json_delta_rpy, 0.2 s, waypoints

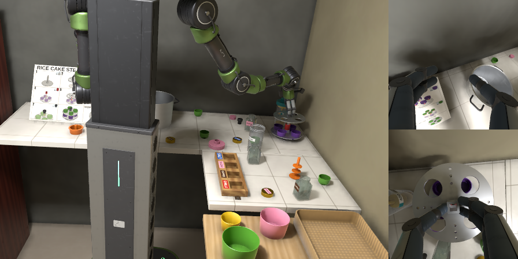R 528 -711 1038, 1 -26 -97, -99 -17 3, 17, tips 0 -17 144, 12 17 146, -12 16 146. L 486 219 1247, 73 -21 -65, -27 -96 0, 60, tips 0 39 145, 12 -38 147, -12 -38 146. Base. Camera -1318 -378 1708, 91 8 -41, 13 -99 8

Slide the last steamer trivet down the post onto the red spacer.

{"right": {"position": {"x": 0.3, "y": -0.8, "z": -11.9}, "rotation": {"roll": -0.1, "pitch": 0.6, "yaw": -0.3}, "grip": 0.02, "thumb": {"thumb_x": 0.0, "thumb_y": 13.4, "thumb_z": -4.7}, "index": {"index_x": 0.0, "index_y": -11.5, "index_z": -4.0}, "middle": {"middle_x": 0.0, "middle_y": -12.6, "middle_z": -4.3}}, "left": {"position": {"x": 0.1, "y": -0.1, "z": 0.0}, "rotation": {"roll": 0.1, "pitch": -0.2, "yaw": 0.2}, "grip": 0.48, "thumb": {"thumb_x": 0.0, "thumb_y": 0.3, "thumb_z": 0.0}, "index": {"index_x": 0.0, "index_y": -0.3, "index_z": 0.0}, "middle": {"middle_x": 0.0, "middle_y": -0.3, "middle_z": 0.0}}, "base": {"forward": -0.3, "left": 0.1, "turn_left": 0.0}}
